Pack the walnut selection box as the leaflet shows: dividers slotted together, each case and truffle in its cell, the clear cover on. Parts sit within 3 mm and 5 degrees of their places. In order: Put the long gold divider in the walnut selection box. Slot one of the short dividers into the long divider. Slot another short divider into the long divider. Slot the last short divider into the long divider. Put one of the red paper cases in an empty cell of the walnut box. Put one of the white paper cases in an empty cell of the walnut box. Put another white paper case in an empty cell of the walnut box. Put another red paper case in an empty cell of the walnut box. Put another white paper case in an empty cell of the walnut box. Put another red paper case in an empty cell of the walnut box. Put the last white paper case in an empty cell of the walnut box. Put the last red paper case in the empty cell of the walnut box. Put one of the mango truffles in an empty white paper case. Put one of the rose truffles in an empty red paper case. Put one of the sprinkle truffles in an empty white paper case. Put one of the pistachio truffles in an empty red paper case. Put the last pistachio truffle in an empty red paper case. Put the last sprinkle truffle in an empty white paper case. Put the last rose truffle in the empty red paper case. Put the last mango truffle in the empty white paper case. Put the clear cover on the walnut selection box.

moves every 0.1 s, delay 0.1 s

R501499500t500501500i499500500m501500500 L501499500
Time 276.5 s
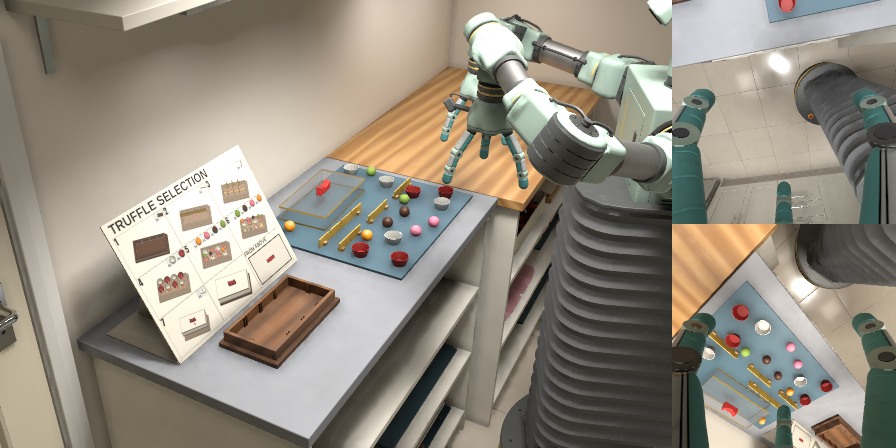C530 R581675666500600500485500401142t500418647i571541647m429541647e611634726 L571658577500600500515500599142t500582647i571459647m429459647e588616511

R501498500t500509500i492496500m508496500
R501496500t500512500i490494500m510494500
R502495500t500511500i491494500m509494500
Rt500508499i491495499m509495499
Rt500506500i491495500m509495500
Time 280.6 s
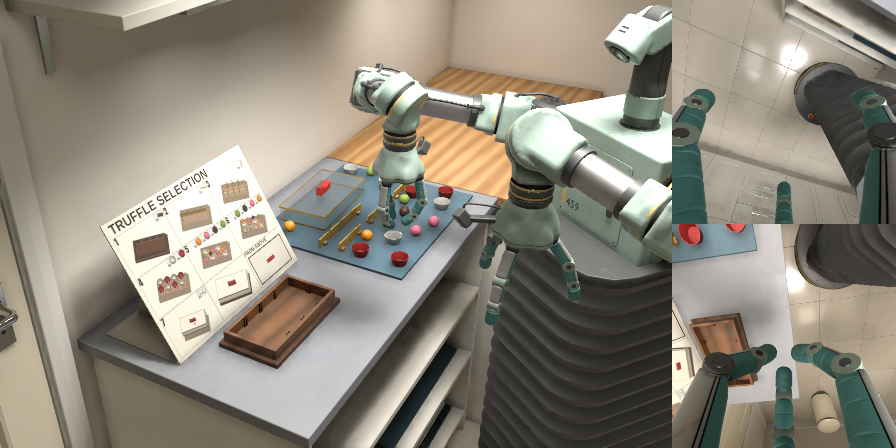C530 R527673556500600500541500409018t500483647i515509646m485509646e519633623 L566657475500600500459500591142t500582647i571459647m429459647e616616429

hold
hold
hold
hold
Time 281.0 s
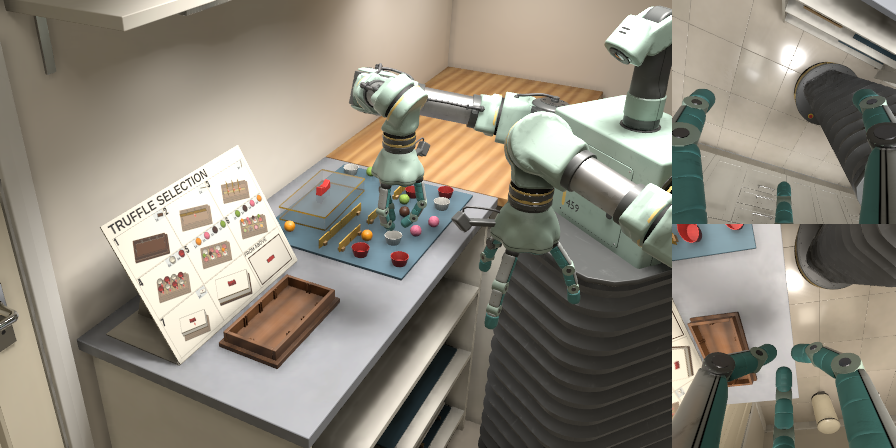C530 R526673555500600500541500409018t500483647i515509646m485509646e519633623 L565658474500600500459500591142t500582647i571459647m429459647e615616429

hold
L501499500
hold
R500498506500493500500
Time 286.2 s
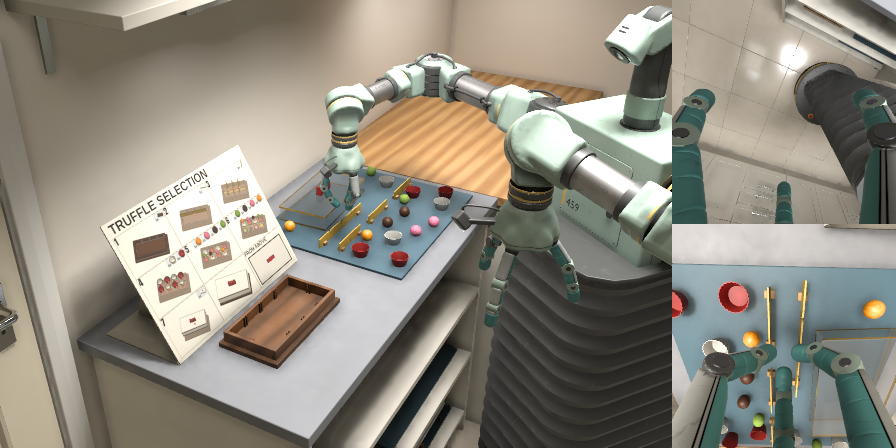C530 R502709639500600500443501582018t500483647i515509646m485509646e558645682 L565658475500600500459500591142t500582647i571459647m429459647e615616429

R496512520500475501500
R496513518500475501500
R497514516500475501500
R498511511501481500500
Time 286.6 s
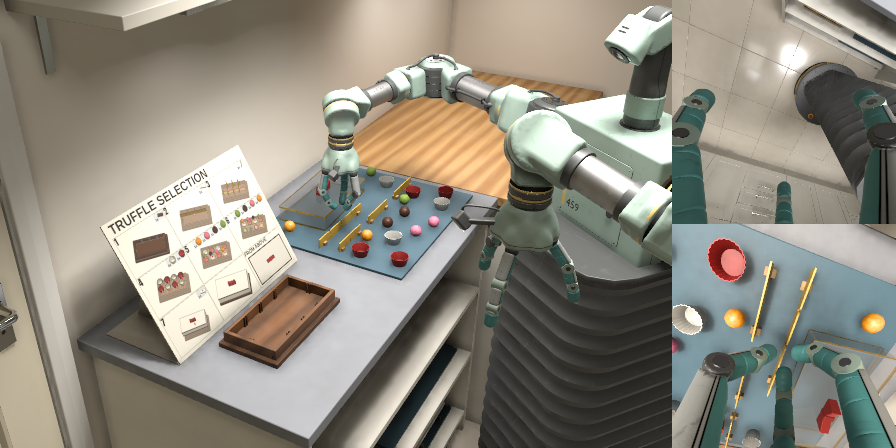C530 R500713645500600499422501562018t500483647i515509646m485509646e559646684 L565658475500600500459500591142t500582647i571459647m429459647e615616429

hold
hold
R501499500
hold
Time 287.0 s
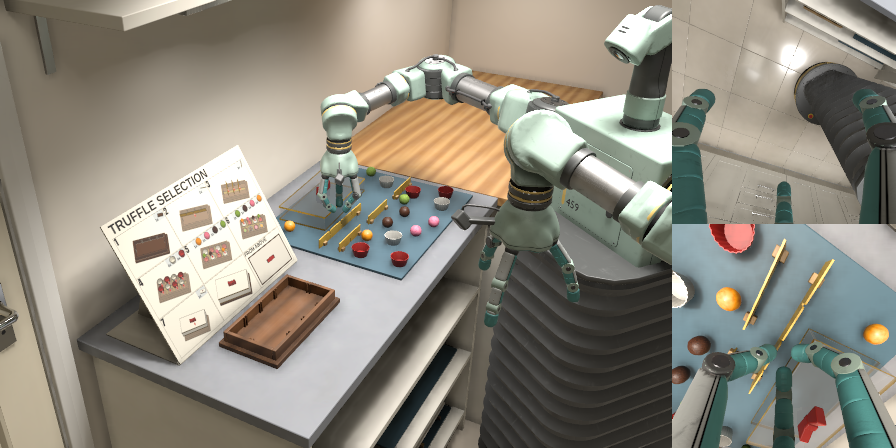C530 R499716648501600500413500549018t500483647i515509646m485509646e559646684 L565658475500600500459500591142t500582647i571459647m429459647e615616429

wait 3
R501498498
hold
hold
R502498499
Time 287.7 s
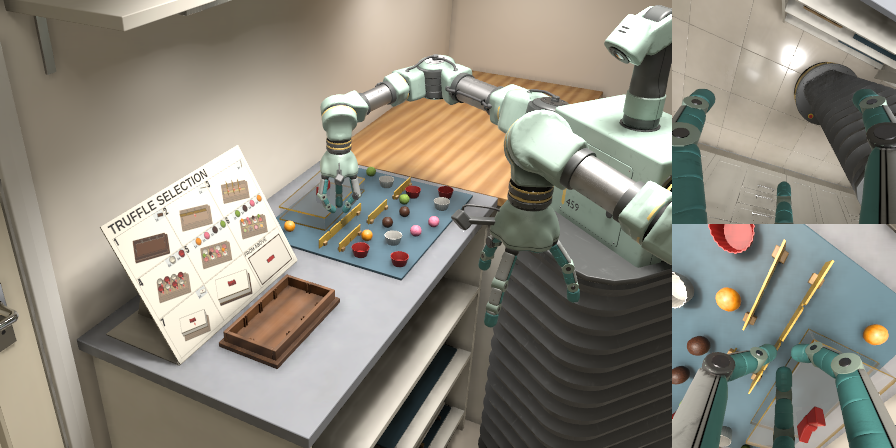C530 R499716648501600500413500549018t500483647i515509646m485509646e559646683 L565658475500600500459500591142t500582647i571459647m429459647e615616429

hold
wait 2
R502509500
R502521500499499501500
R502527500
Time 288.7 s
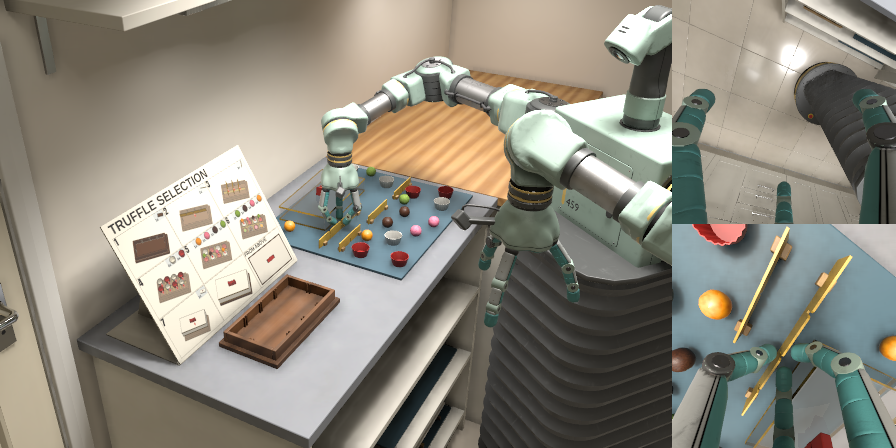C530 R500725648500600499412500548018t500483647i515508646m485509646e558648683 L565658475500600500459500591142t500582647i571459647m429459647e615616429

Rt500505500i496499500m503498500
Rm504498500
Rt500506500i495498500m504498500
Rt500505500i495498500m504498500
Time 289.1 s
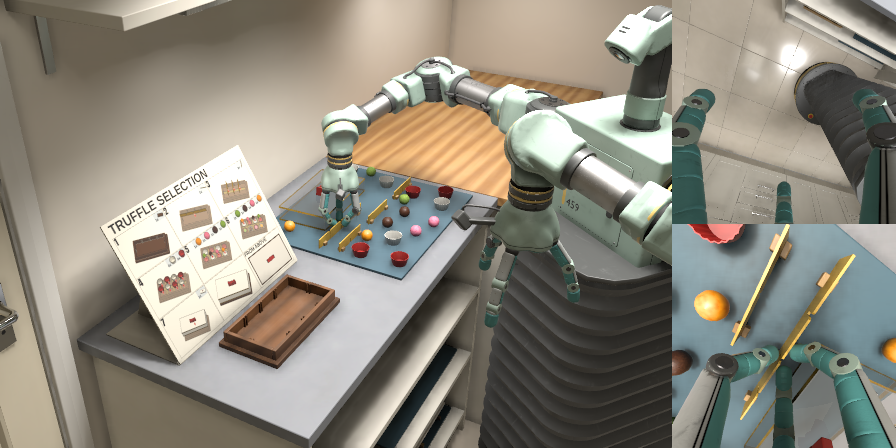C530 R500726648500600499412500548013t500486647i514507647m487507647e558648683 L565658475500600500459500591142t500582647i571459647m429459647e615616429

Rt500505500i495498500m504498500
Rt500501500i495498500m504498500
Ri495497500m500499500
Rt500500499i494496499
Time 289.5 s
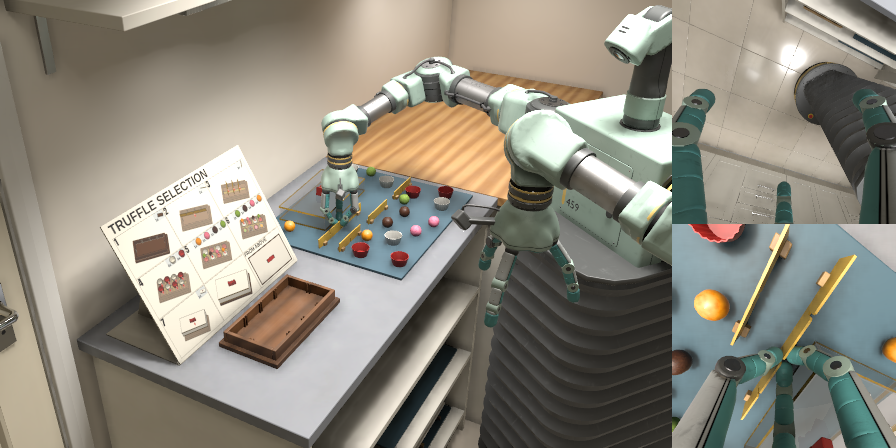C530 R500726648500600499412500548005t500490648i509506647m491506647e558648683 L565658475500600500459500591142t500582647i571459647m429459647e615616429

Rt500509496i492495494m508495495
Rt500515493i485491489m516491490
Rt500520489i481488484m522488485
Ri481487485m519488486
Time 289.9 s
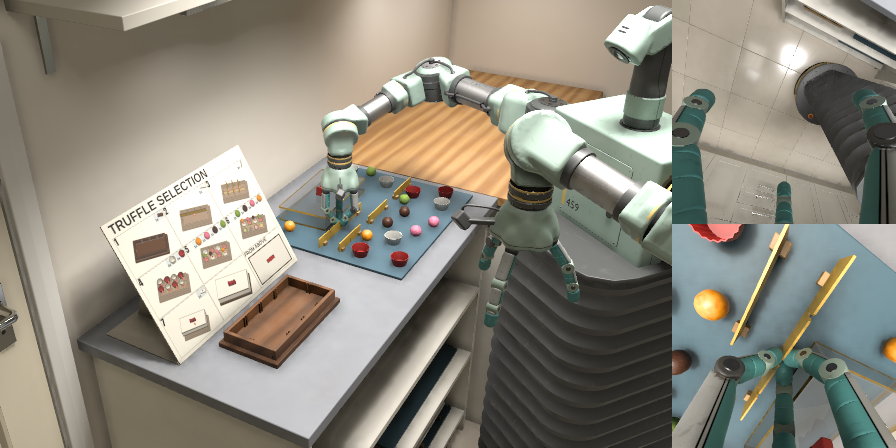C530 R500726648500600499412500548000t500491647i505505646m493505646e558648683 L565658475500600500459500591142t500582647i571459647m429459647e615616429

hold
R501494499m519488486
R501488499
R501478499
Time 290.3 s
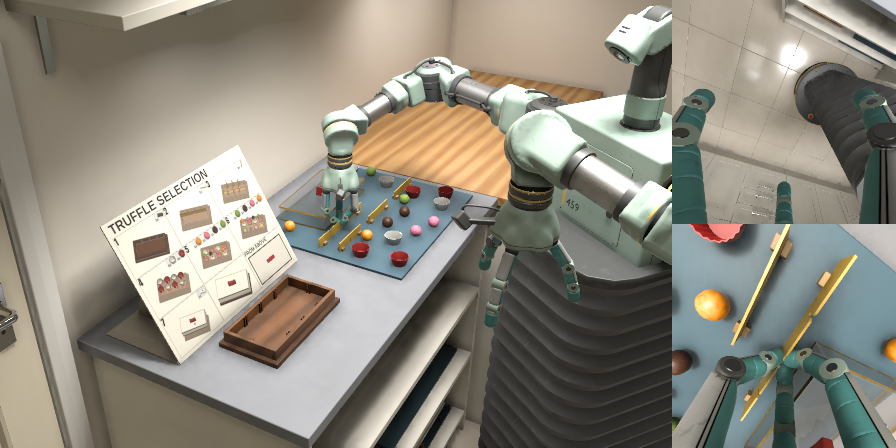C530 R500726648500600499412500548000t500492647i505504646m494504645e558648683 L565658475500600500459500591142t500582647i571459647m429459647e615616429

R501470500
R502470499
R502479499
hold
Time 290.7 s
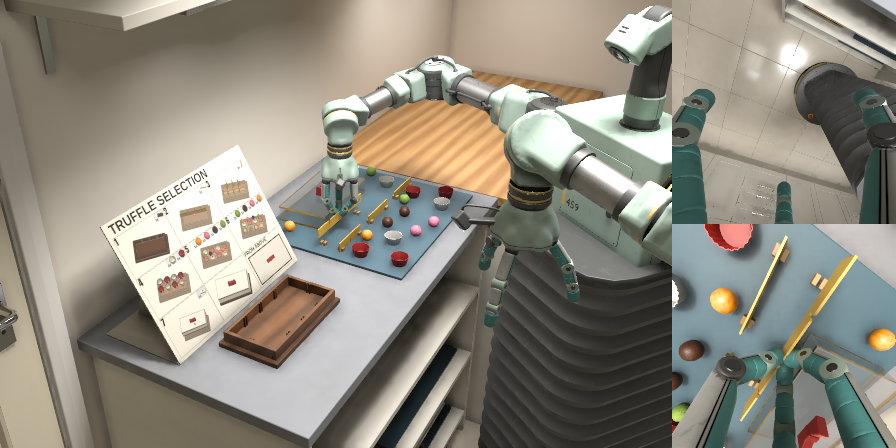C530 R499718648500600499412500548000t500492647i505504646m494504645e560647684 L565658475500600500459500591142t500582647i571459647m429459647e615616429

R501496500
hold
hold
R497493486i482488486
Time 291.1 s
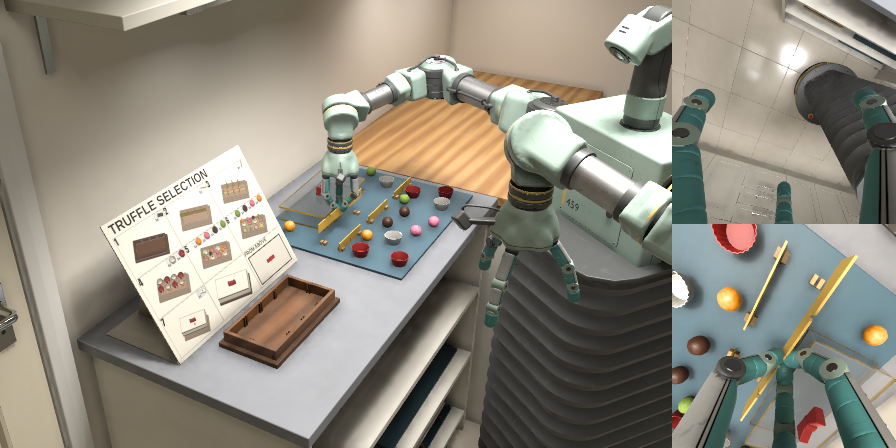C530 R500716648500600499412500548000t500492647i505504646m494504645e560646684 L565658475500600500459500591142t500582647i571459647m429459647e615616429

R492488472
R486486453
R482488440499500500500
R480492432
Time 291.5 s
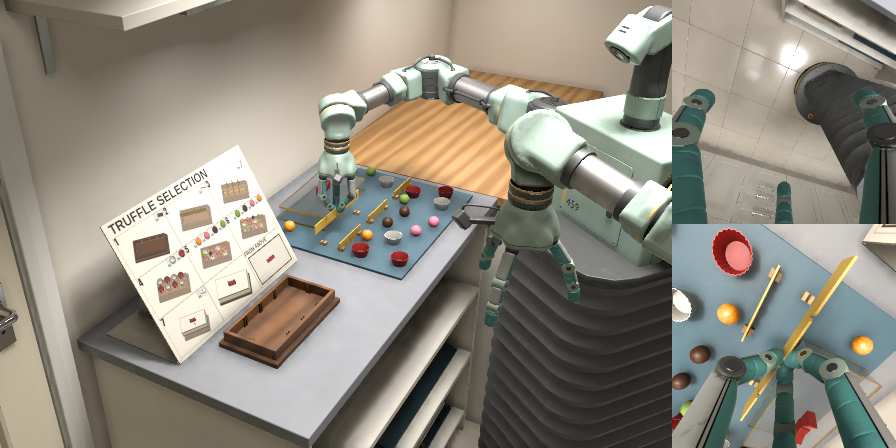C530 R497714641500600499412500548000t500492647i505504646m494504645e555646681 L566658475500600500459500591142t500582647i571459647m429459647e615616429

R479494430
R479496429499500500500
R479496429
R479497429498500500500
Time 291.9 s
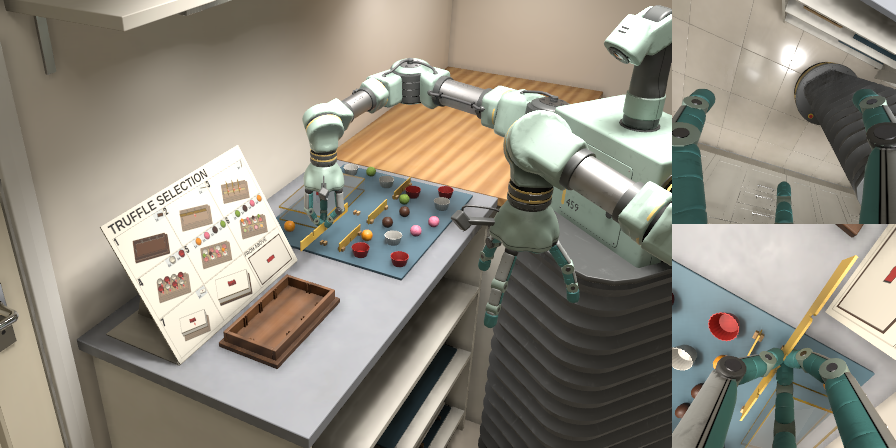C530 R490712618500600499412501548000t500492647i505504646m494504645e541644668 L565658475500600500459500591142t500582647i571459647m429459647e615616429

R479497429
R478498429
R478498429498500501500
R479499429
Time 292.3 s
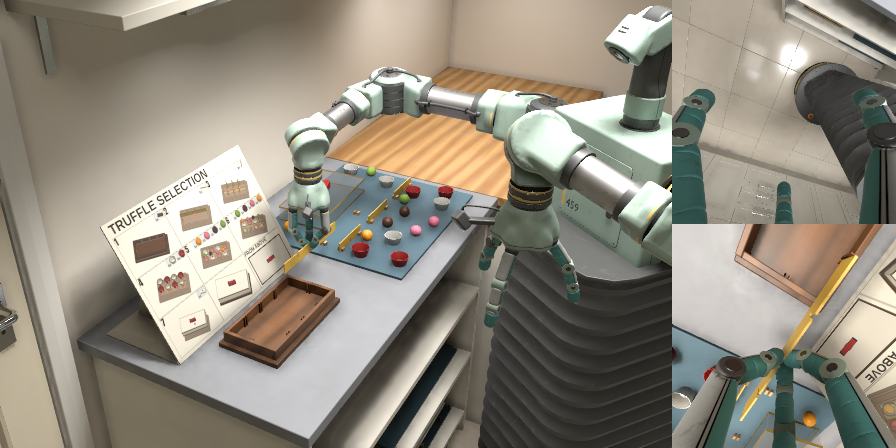C530 R482711595500600497412502548000t500492647i505504646m494504645e528644650 L565658475500600500459500591142t500582647i571459647m429459647e615616429

R479500430
R479501431
R480503434499500500500
R483507443498500500500
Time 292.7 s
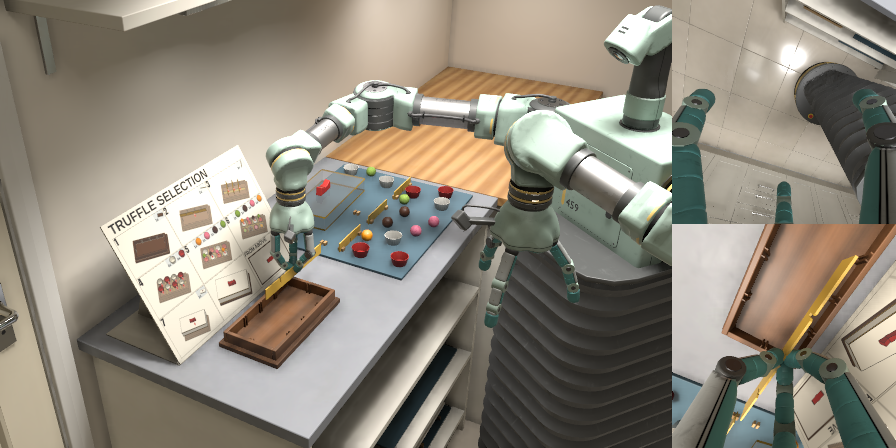C530 R475712572500600496412502548000t500492647i505504646m494504645e519645629 L565658475500600500459500591142t500582647i571459647m429459647e615616429

R487509455
R493508473t500518489i483488487
hold
hold
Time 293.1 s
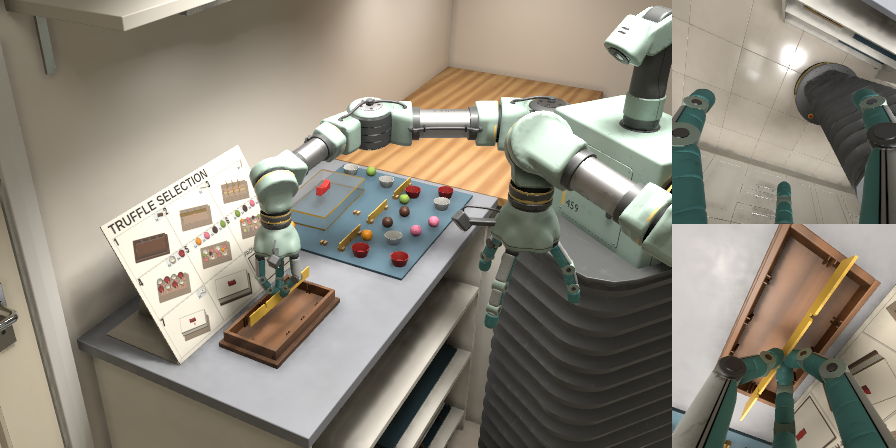C530 R469715555501600495412503548000t500492647i505504646m494504645e517647611 L565658475500600500459500591142t500582647i571459647m429459647e616616429

hold
R501498501500500501500
hold
hold
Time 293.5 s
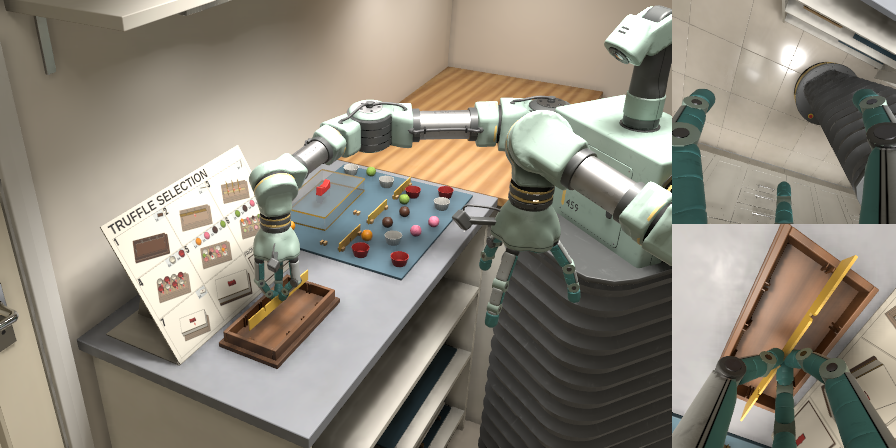C530 R469715554500600494412503548000t500492646i505505646m494505645e517647610 L566658475500600500459500591142t500582647i571459647m429459647e616616429

R502503500
R502508500i484488488
R502511501
R502511501
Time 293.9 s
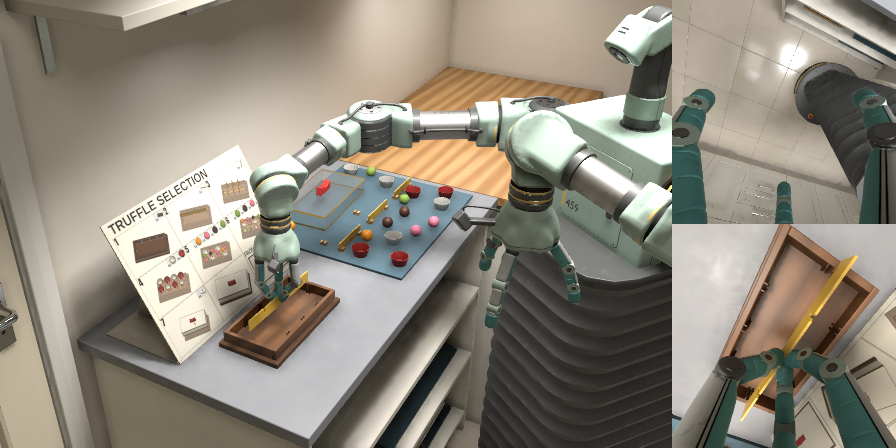C530 R469716554500600495412502548000t500492646i505505646m494505645e517648610 L566658475500600500459500591142t500582647i571459647m429459647e616616429

R503507502m520488485
R503504503
R503500504m518488486
R502500503
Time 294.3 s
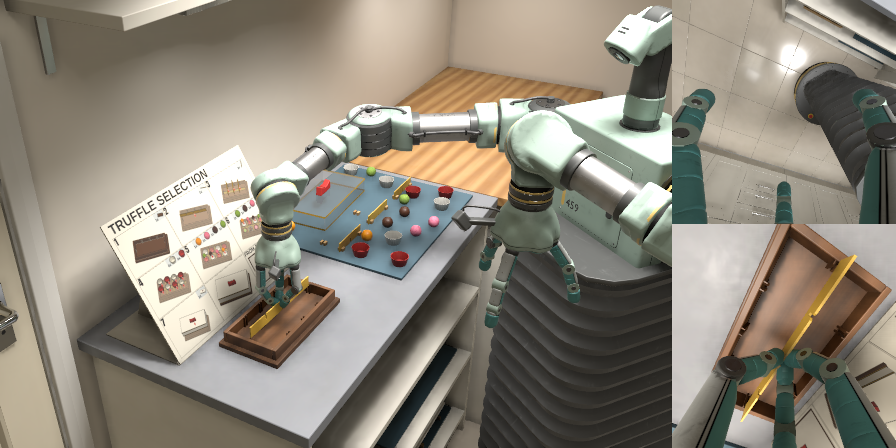C530 R470720554500600495412502548000t500492646i505505646m494505645e517650610 L565658475500600500459500591142t500582647i571459647m429459647e616616429

R501500501502500499500
R501501500503500498500
R501502499503500498500
R501502499502500498500
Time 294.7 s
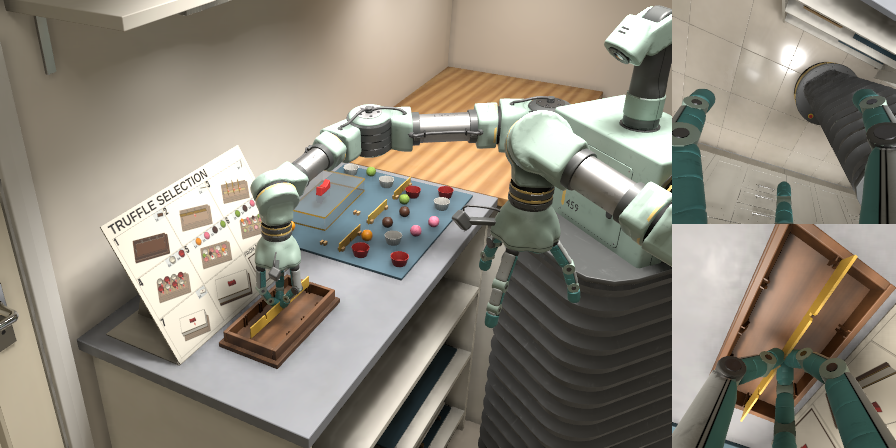C530 R470720555501600496412502548000t500492646i505505646m494505645e517650609 L566658475500600500459500591142t500582647i571459647m429459647e616616429

R501502499502500499500
R501503500
Rt500517490i481488485
hold
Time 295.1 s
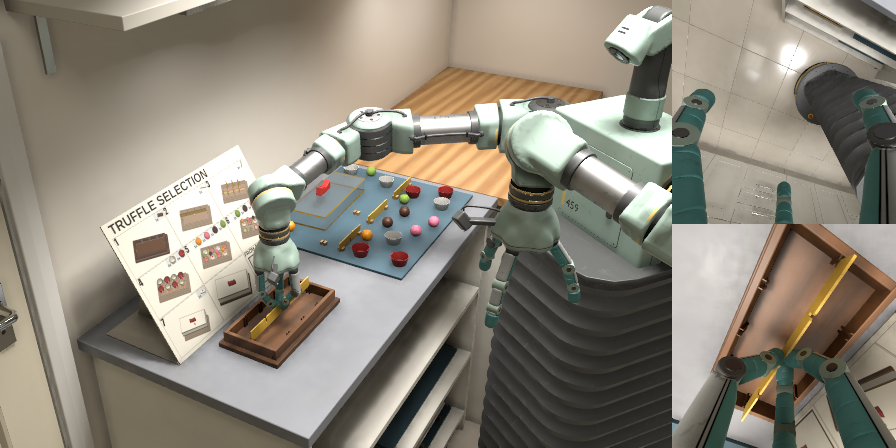C530 R470721554502600499412503548000t500492646i505505646m494505645e517650606 L566658475500600500459500591142t500582647i571459647m429459647e616616429

hold
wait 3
R501499501
hold
hold
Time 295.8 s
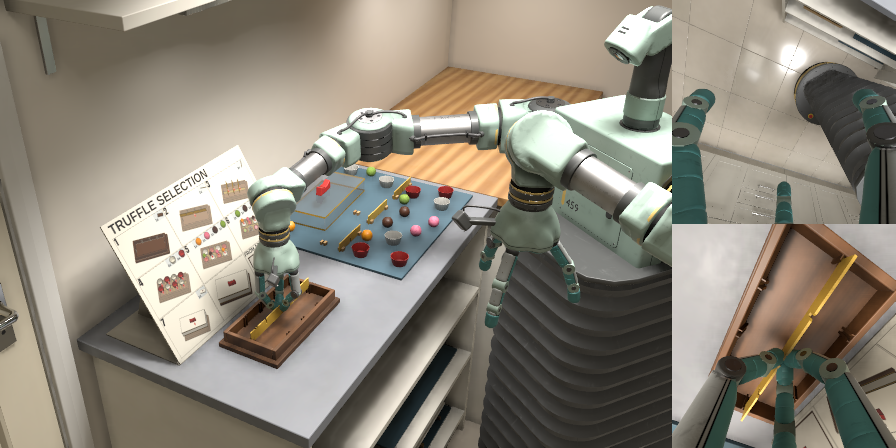C530 R469722554502600499412503548000t500492646i505504646m494505645e517651606 L566658475500600500459500591142t500582647i571459647m429459647e616616429

R502502501
R502504501
R501507501
R501507501
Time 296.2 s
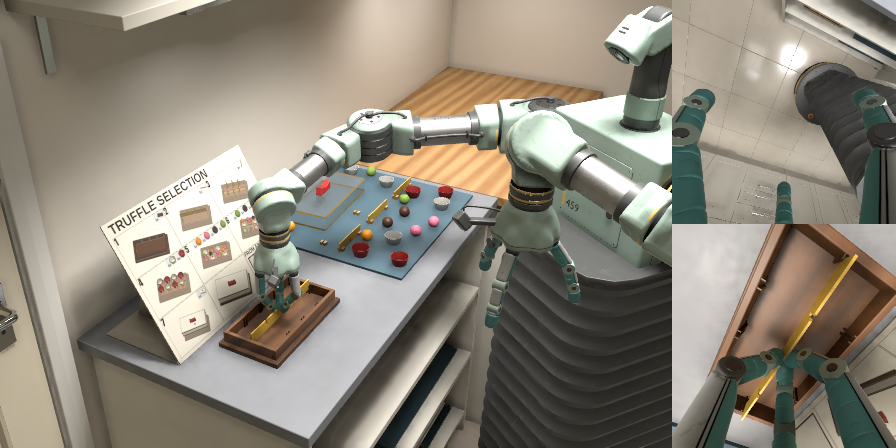C530 R470723554502600499412503548000t500492646i505504646m494505645e517651606 L566658475500600500459500591142t500582647i571459647m429459647e616616429

R501506501
R501504501t500513492i486490489m514491490
R501502501t500505498i495497497m505497497
Rt500499500i501500500m499500500
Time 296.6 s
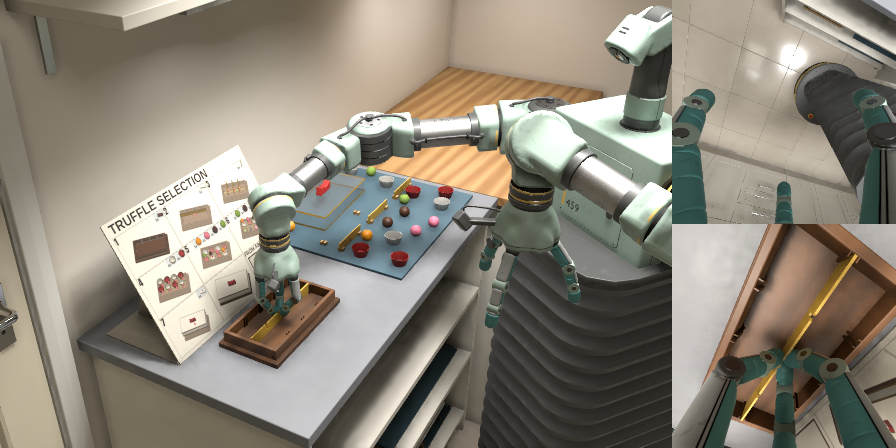C530 R469725554502600499412503548000t500491647i505504646m494504645e517653605 L566658475500600500459500591142t500582647i571459647m429459647e616616429

Rt500498500i502501500m498501500
Rt500497500i503501500m497501500
Rt500497500i503502500m497502500
Rt500495499i506503500m495502500
Rm496502501
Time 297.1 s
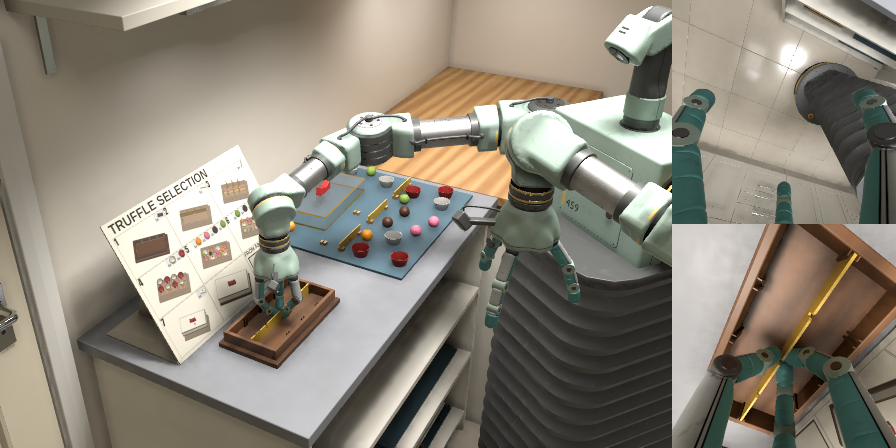C530 R469726554502600499412503548006t500488647i508506646m491506646e517653605 L565658475500600500459500591142t500582647i571459647m429459647e616616429

Rt500498500m497501501
Ri502500501
hold
Rm499500500
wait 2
R502483501
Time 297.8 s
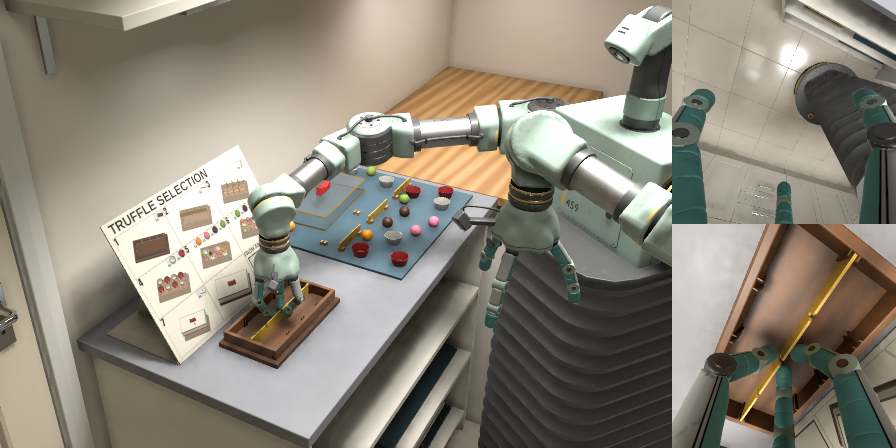C530 R469726554502600499412503548015t500484647i514508647m487508646e517653605 L566658475500600500459500591142t500582647i571459647m429459647e616616429

R504468504t500499500i501500500m499501500
R511460520500500501500
R520465539
R527476557
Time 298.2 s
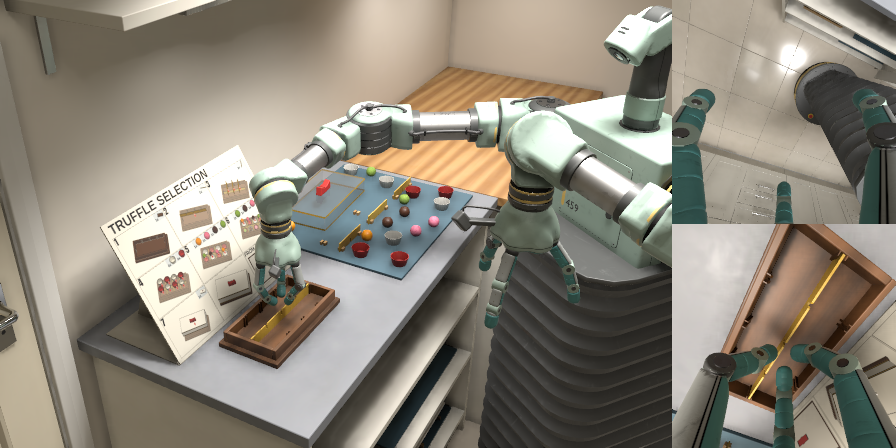C530 R471717557502600499412502548017t500483647i514508647m486509646e516648609 L565658474500600500459500591142t500582647i571459647m429459647e616616429

R530485565
R531492568501500500500
R532496568
R533498567
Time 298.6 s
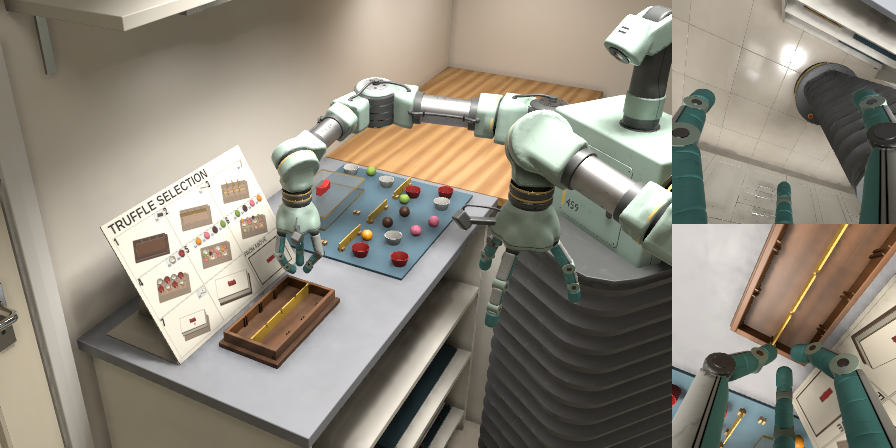C530 R480712578501600499412501548017t500483647i514508647m486509646e520643632 L566658475500600500459500591142t500582647i571459647m429459647e616616429

R533499568
R533499568500501500500
R532499568
R532502566
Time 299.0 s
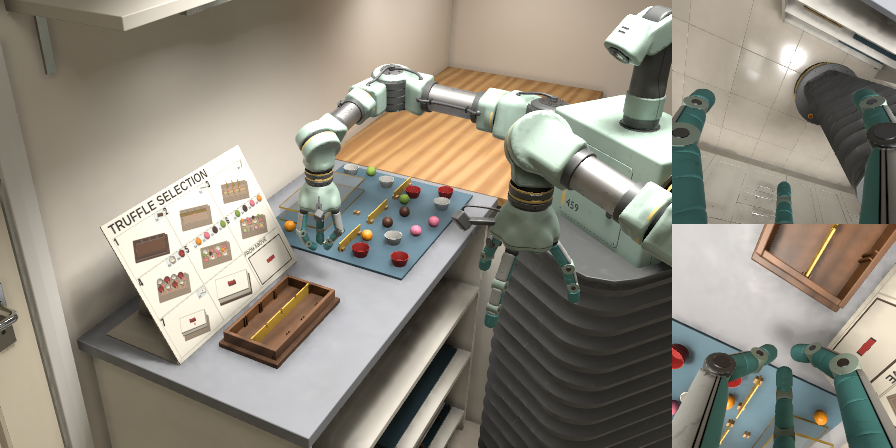C530 R490712601500600499412501548017t500483647i514508647m486509646e531643655 L565658475500600500459500591142t500582647i571459647m429459647e616616429

R531504563501500500500
R527508554
R521510542
R513509526
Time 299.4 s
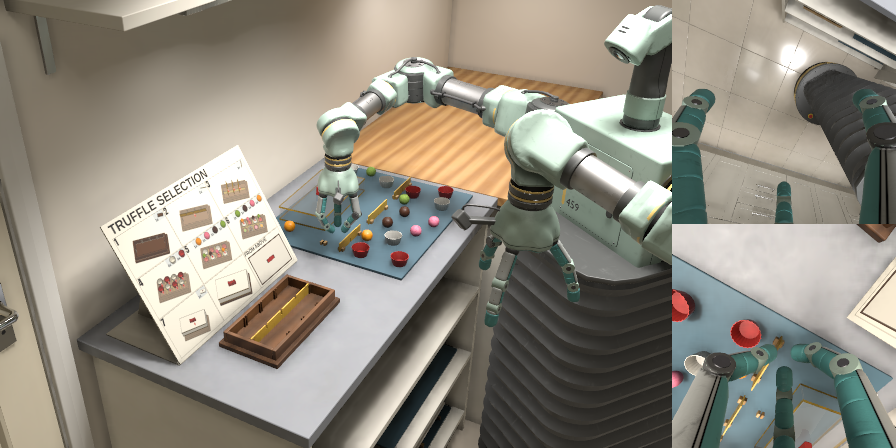C530 R500714621500600500413500548017t500483647i514508647m486509646e545644672 L566658475500600500459500591142t500582647i571459647m429459647e615616429

hold
hold
R502499500
hold
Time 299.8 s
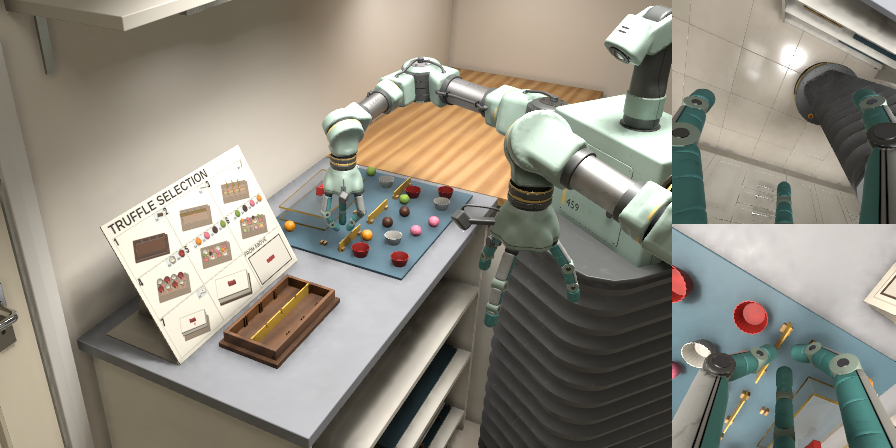C530 R502716626500600500412500548017t500483647i514508647m486509646e550645677 L565658475500600500459500591142t500582647i571459647m429459647e615616429

hold
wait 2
R501498499
R501498498
hold
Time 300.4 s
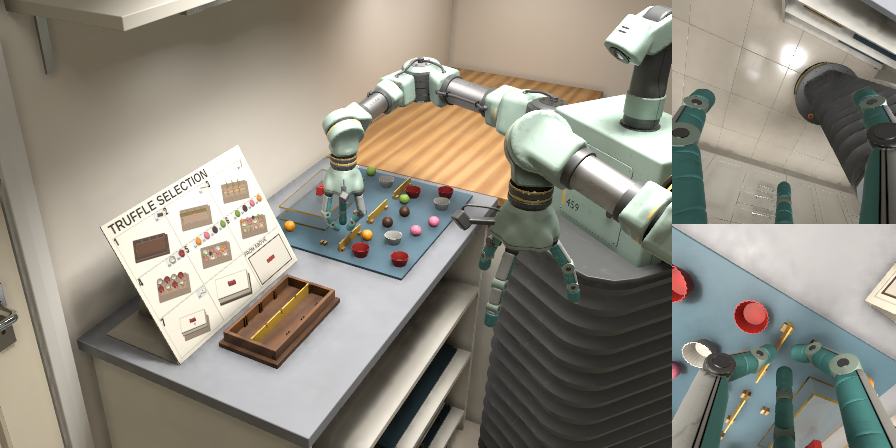C530 R502716626500600500413500548017t500483647i514508647m486509646e550645677 L565658475500600500459500591142t500582647i571459647m429459647e615616429

hold
hold
R502510501
R502521501
R502528501
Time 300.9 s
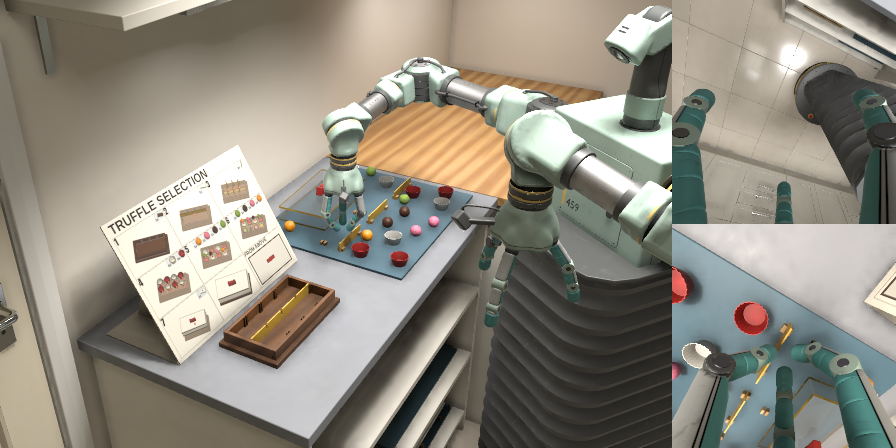C530 R502717626500600500412500548017t500483647i514508647m486509646e550646676 L565658475500600500459500591142t500582647i571459647m429459647e615616429

R501525500
R501516500
hold
hold
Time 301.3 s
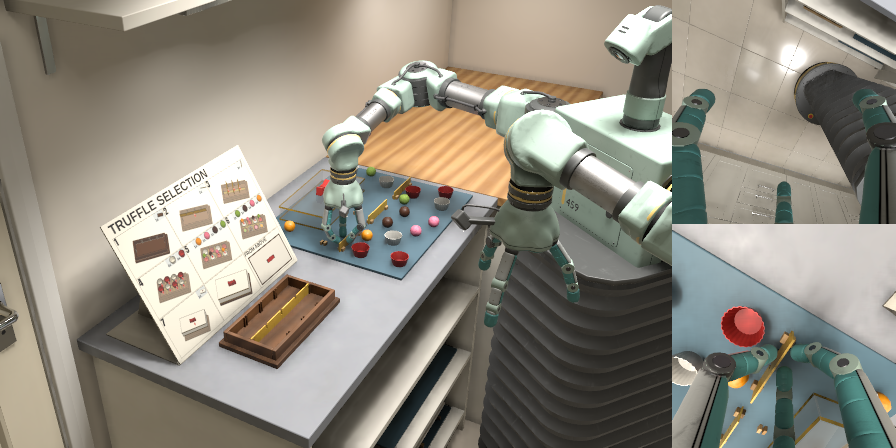C530 R502725626501600500412500548017t500483647i514508647m486509646e549648676 L565658475500600500459500591142t500582647i571459647m429459647e615616429

Rt500505500i495497500m503498500
Rm504497500
Rt500505500i495497499
Rt500505500i494497499m504497500
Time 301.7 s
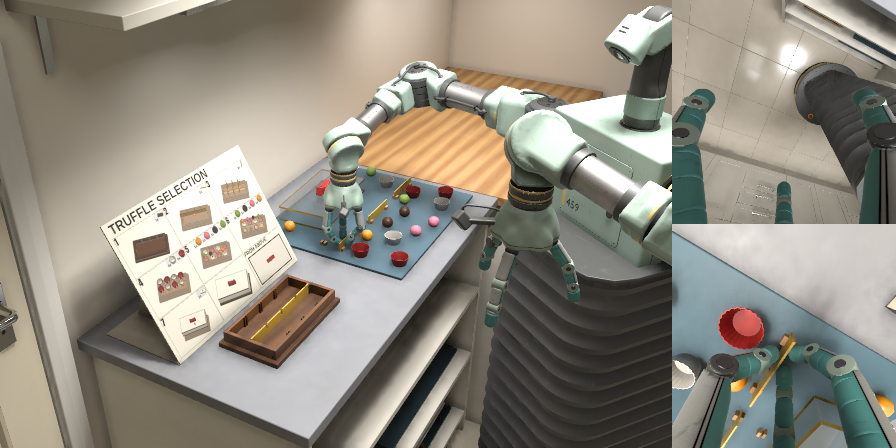C530 R502726626500600500412500548011t500487647i512507647m487507647e549648676 L565658475500600500459500591142t500582647i571459647m429459647e615616429

Rt500505500i495497500m504498500
Rt500501500i500499500m504498500
Ri501500499m505497500
Rm505496500
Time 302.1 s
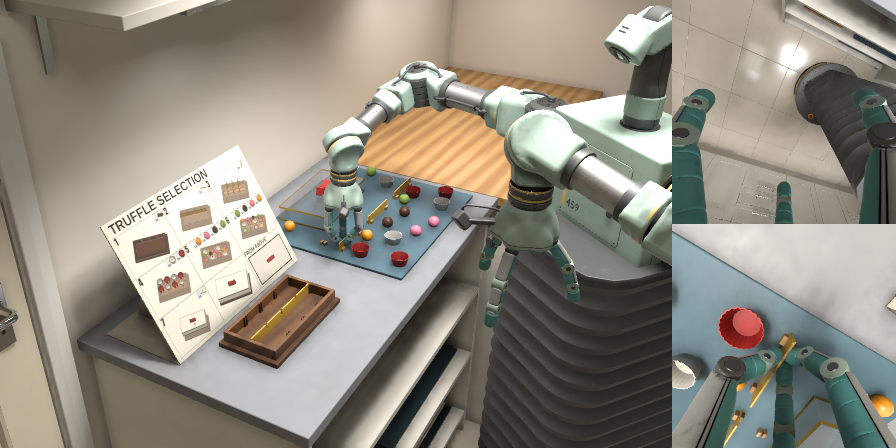C530 R502726626500600500412500548004t500490648i508505648m491506647e549648676 L565658475500600500459500591142t500582647i571459647m429459647e615616429

Rt500507497i493496497m504497497
Rt500513494i485491492m512493491
Rt500519490i479487486m518489485
Rt500519489i480487485m520487484
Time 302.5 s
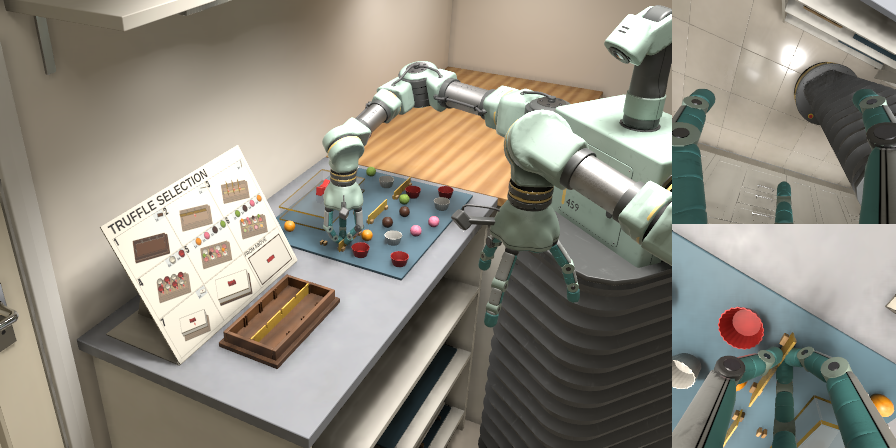C530 R502726626500600500412500548001t500491647i506505646m494505647e549648676 L565658475500600500459500591142t500582647i571459647m429459647e615616429

hold
R501495500
R501488500
R501479500
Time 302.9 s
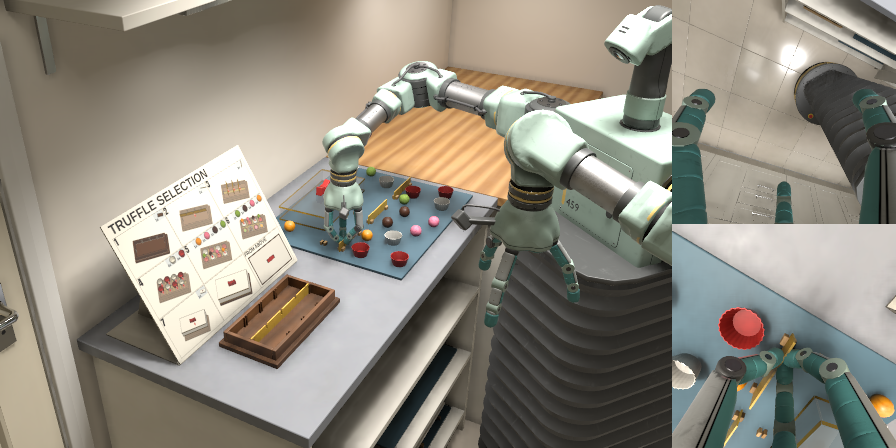C530 R502726626500600500412500548000t500491647i505504646m494504646e549648676 L565658475500600500459500591142t500582647i571459647m429459647e615616429

R501470500
R501470500
R502479499
hold
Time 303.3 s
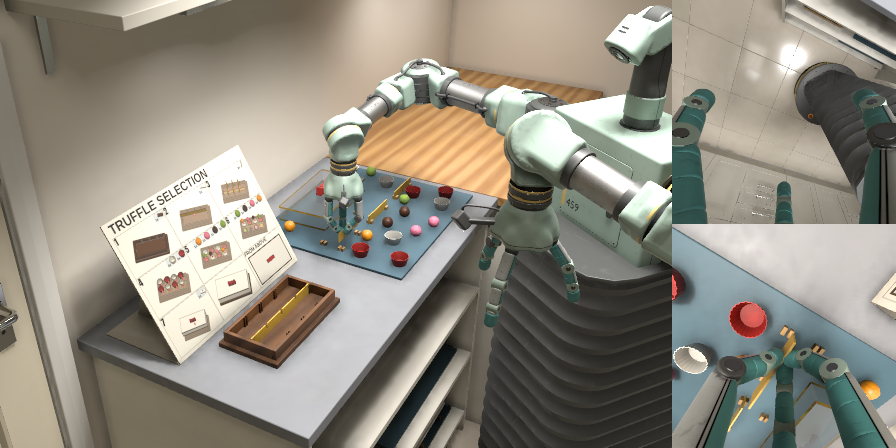C530 R502718626500600500413500548000t500491647i505504646m494504646e550646677 L565658475500600500459500591142t500582647i571459647m429459647e615616429

hold
hold
hold
R499495496500508500500
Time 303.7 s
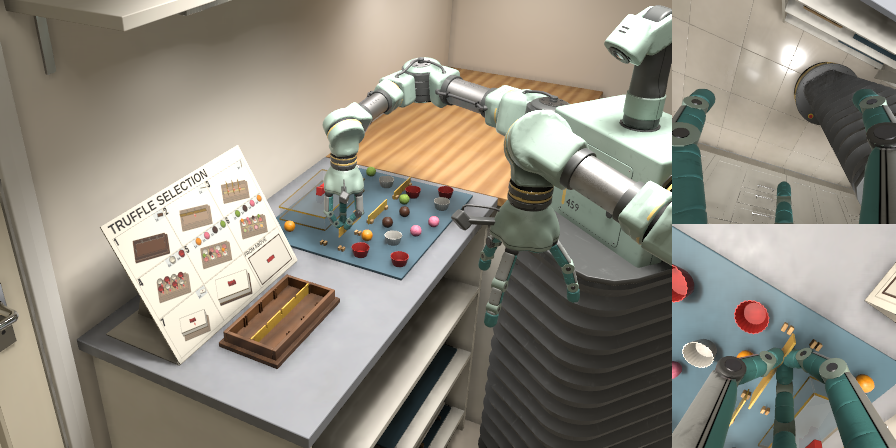C530 R502716626500600500413500548000t500491647i505504646m494504646e550646677 L565658475500600500459500591142t500582647i571459647m429459647e615616429

R498492492500516500500
R497490488500522501500i481486485m518487485
R496492485500524501500
R496493484500524500500
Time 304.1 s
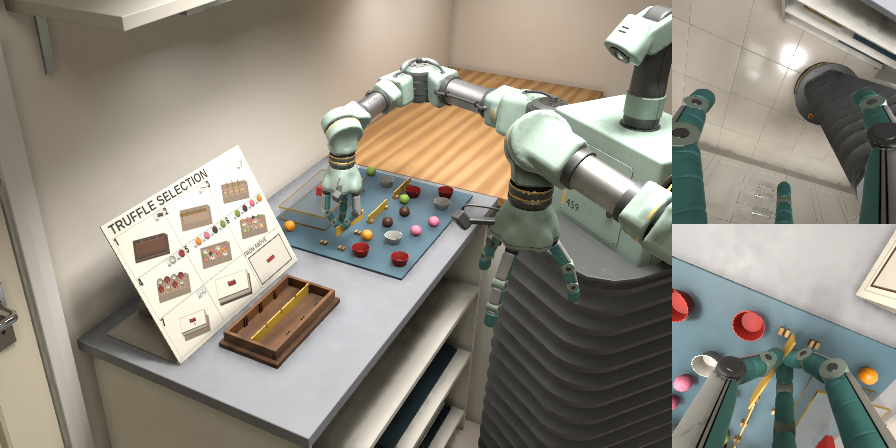C530 R501714624500600500422500563000t500491647i505504646m494504646e549645676 L565658475500600500459500591142t500582647i571459647m429459647e615616429

R495495483500525500500
R495496484499525500500
R495496484499525501500e488498487
R496496484499524501500e487496486
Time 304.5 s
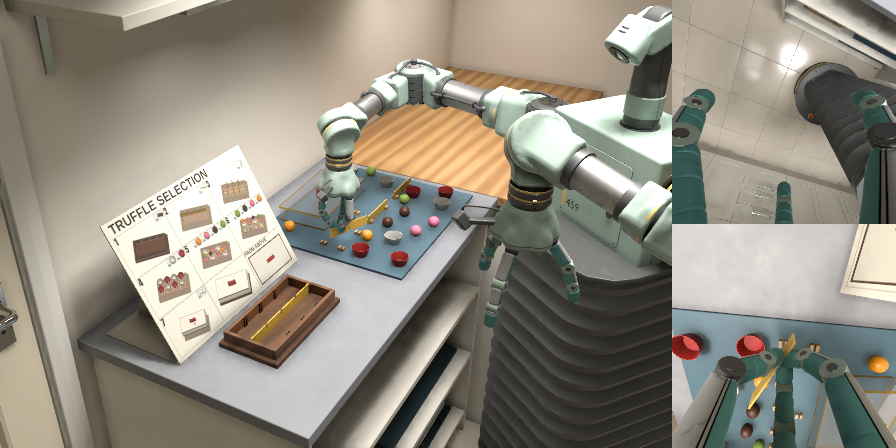C530 R499713618500600500443500582000t500491647i505504646m494504646e545645672 L565658475500600500459500591142t500582647i571459647m429459647e615616429

R496496483500524501500t499518489m517487486e487497487
R495497483500524500500
R495497483500525500500
R495497483500525500500
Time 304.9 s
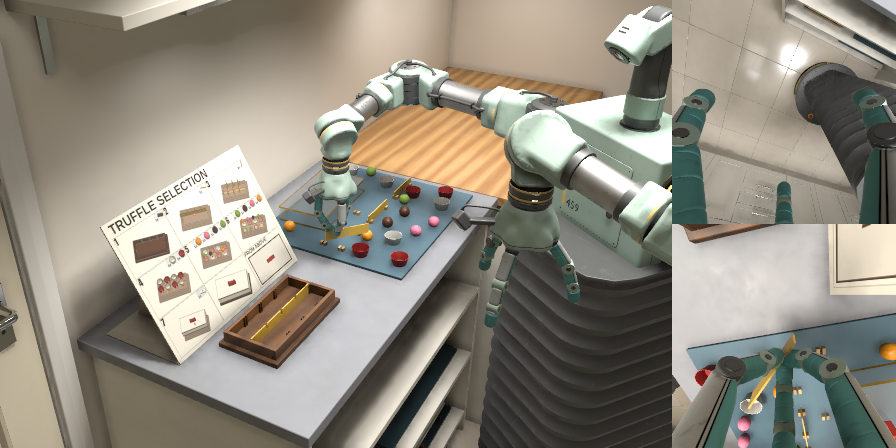C530 R497712613499600500468500595000t500491647i505504646m494504646e541645669 L565658475500600500459500591142t500582647i571459647m429459647e615616429

R495497483500525501500
R496497484500525501500
R496498484500525501500
R496498484499524501500
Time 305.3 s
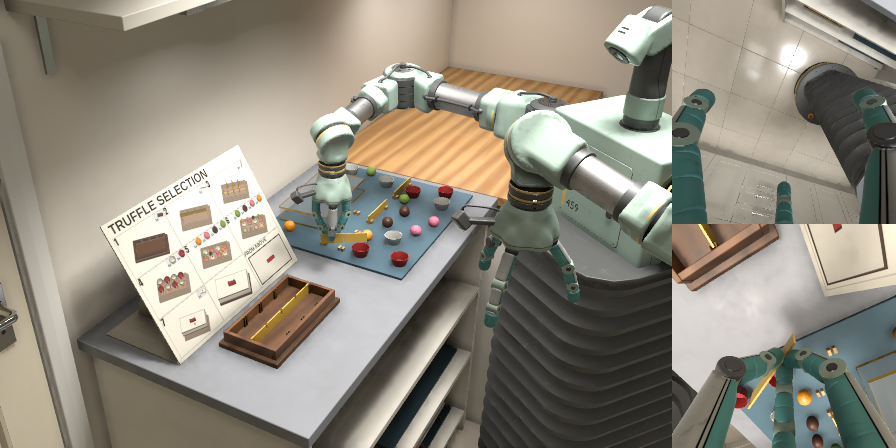C530 R495712608498600500496500600000t500491647i505504646m494504646e538645665 L565658475500600500459500591142t500582647i571459647m429459647e615616429

R495498483499524500500
R495498483500524500500
R495498483500525500500t499518489m517487487
R495497483500525501500t499518489
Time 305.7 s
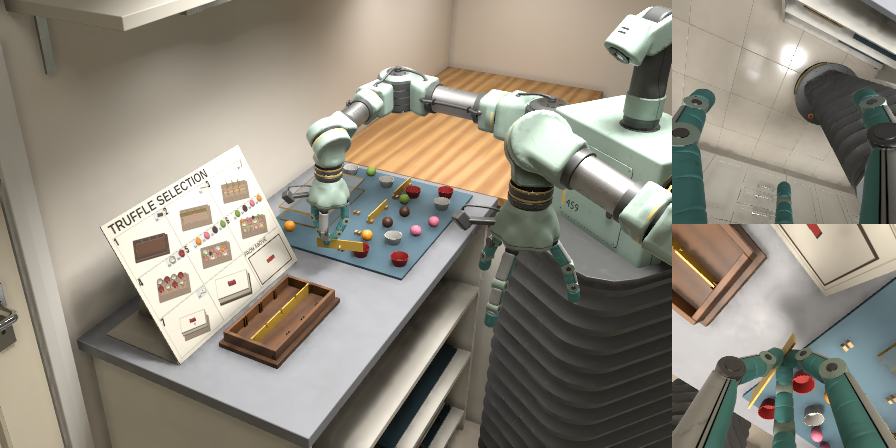C530 R493712602498600500524501597000t500491647i505504646m494504646e535646661 L565658475500600500459500591142t500582647i571459647m429459647e615616429

R495498483500525501500t499518489i481486485
R495498484500525501500t499518489
R496498484500524501500t498518489
R496498484500524501500t498518489
